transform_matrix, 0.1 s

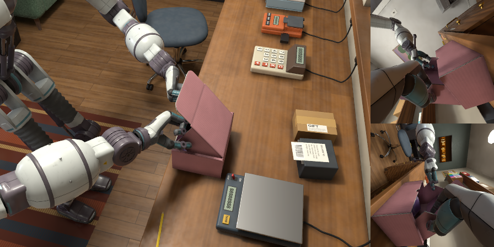R 646 -113 906, 76 27 -59, -12 95 27, 11, tips 21 36 153, 23 80 155, 8 54 94. L 635 71 910, 98 -18 8, 19 97 -16, 0, tips 19 -47 153, 25 -65 154, 9 -56 78. Base. Camera 835 -764 1743, -19 63 -75, 96 29 0
right matrix: -0.640 -0.121 0.759 0.646 0.134 0.955 0.266 -0.113 -0.756 0.272 -0.595 0.906; gripper: 0.011; thumb: 0.021 0.036 0.153; index: 0.023 0.080 0.155; middle: 0.008 0.054 0.094
left matrix: 0.047 0.195 0.980 0.635 -0.170 0.968 -0.184 0.071 -0.984 -0.158 0.079 0.910; gripper: 0.000; thumb: 0.019 -0.047 0.153; index: 0.025 -0.065 0.154; middle: 0.009 -0.056 0.078
base: 0.000 0.000 0.000

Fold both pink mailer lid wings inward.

right matrix: -0.642 -0.121 0.758 0.635 0.138 0.953 0.268 -0.120 -0.755 0.276 -0.595 0.915; gripper: 0.009; thumb: 0.021 0.037 0.153
left matrix: 0.047 0.195 0.980 0.635 -0.170 0.968 -0.185 0.071 -0.984 -0.158 0.079 0.909; thumb: 0.021 -0.056 0.151; index: 0.026 -0.057 0.151; middle: 0.009 -0.056 0.079
